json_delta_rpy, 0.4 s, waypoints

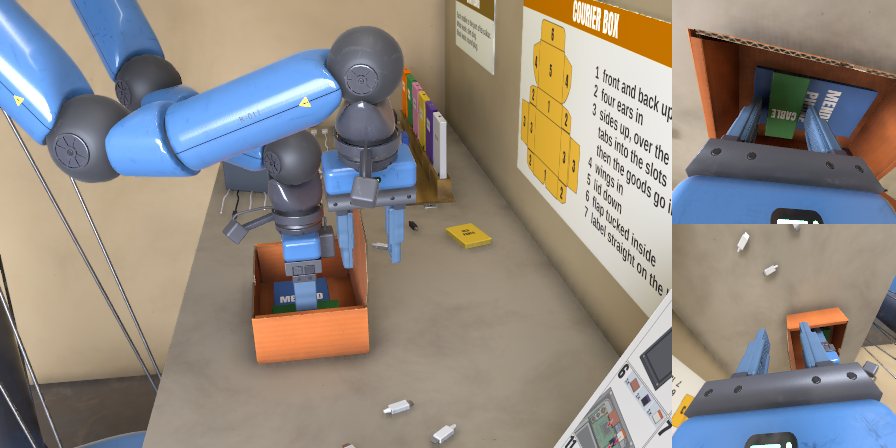R 606 -225 192, -3 18 -98, -97 -23 -1, 44. L 496 -87 39, 0 0 -100, -23 97 0, 61. Base. Camera 683 -981 557, -14 91 -40, 99 12 -6

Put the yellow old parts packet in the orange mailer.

{"right": {"position": {"x": -0.1, "y": 0.2, "z": -0.7}, "rotation": {"roll": 0.2, "pitch": 0.4, "yaw": -0.4}}, "left": {"position": {"x": -5.1, "y": 13.6, "z": 62.0}, "rotation": {"roll": -0.2, "pitch": -0.2, "yaw": 0.0}}, "base": {"forward": 0.3, "left": 0.1, "turn_left": 0.0}}
